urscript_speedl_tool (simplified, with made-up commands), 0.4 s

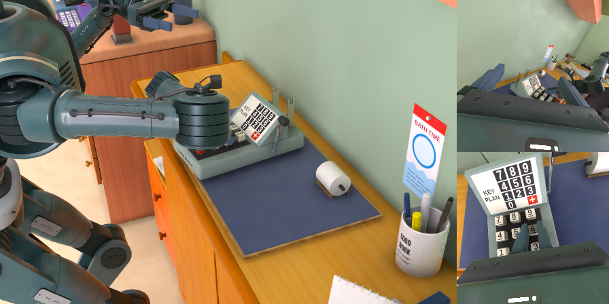R -33 684 1116, 59 75 29, 46 -1 -89, 18. L -136 485 1343, 87 7 -48, -47 -7 -88, 110. Base. Camera 1524, -2 55 84, 100 4 0

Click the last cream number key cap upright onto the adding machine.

right: speedl(in_tool([0.001, 0.000, -0.002, -0.01, 0.01, -0.01]), a=5)
right: rq_move(178)
left: speedl(in_tool([0.000, 0.000, 0.000, 0.00, 0.00, 0.00]), a=5)
left: rq_move(0)
set_base([0.000, 0.000, 0.000])
